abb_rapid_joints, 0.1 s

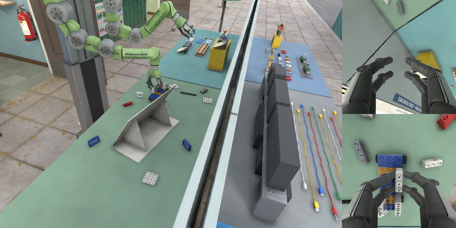R joints -37 25 35 31 143 113 -18, 509 130 89, -1 -1 -100, -95 -32 1, 14, tips 19 -14 146, 18 16 146, -18 14 146, -18 -16 146. L joints 32 -4 65 78 36 -112 -14, 562 497 396, 63 39 -67, -77 43 -47, 26, tips 19 21 146, 18 -21 146, -18 -21 147, -18 21 146. Torso joints 809. Base. Camera 1356 -907 880, -44 66 -61, 81 58 5
T_ROB_R: MoveAbsJ [-37.5,25.1,34.8,31.5,142.8,112.5,-18.1], vmax, fine, tool0;
T_ROB_R: g_MoveTo 13.9;
T_ROB_R: Set_thumb [19.0,-13.8,145.8];
T_ROB_R: Set_index [18.4,16.2,145.6];
T_ROB_R: Set_middle [-18.4,13.9,146.0];
T_ROB_R: Set_ring [-18.4,-16.0,145.9];
T_ROB_L: MoveAbsJ [31.9,-4.3,65.4,78.3,36.4,-111.6,-14.2], vmax, fine, tool0;
T_ROB_L: g_MoveTo 26.3;
T_ROB_L: Set_thumb [18.8,21.1,146.2];
T_ROB_L: Set_index [18.4,-21.2,146.3];
T_ROB_L: Set_middle [-18.4,-21.0,146.8];
T_ROB_L: Set_ring [-18.4,20.9,146.4];
Set_torso [809.5];
Set_base [0.0,0.0,0.0];

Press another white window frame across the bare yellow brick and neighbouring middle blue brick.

T_ROB_R: MoveAbsJ [-37.5,25.0,34.9,31.5,142.8,112.5,-18.1], vmax, fine, tool0;
T_ROB_R: g_MoveTo 25.0;
T_ROB_R: Set_thumb [19.0,-20.8,145.8];
T_ROB_R: Set_index [18.4,22.2,145.6];
T_ROB_R: Set_middle [-18.4,21.5,146.1];
T_ROB_R: Set_ring [-18.4,-21.5,146.0];
T_ROB_L: MoveAbsJ [31.9,-4.3,65.5,78.3,36.4,-111.6,-14.2], vmax, fine, tool0;
T_ROB_L: g_MoveTo 26.0;
T_ROB_L: Set_index [18.4,-21.0,146.5];
T_ROB_L: Set_middle [-18.4,-21.3,146.9];
T_ROB_L: Set_ring [-18.4,21.2,146.5];
Set_base [0.1,-0.2,0.0];
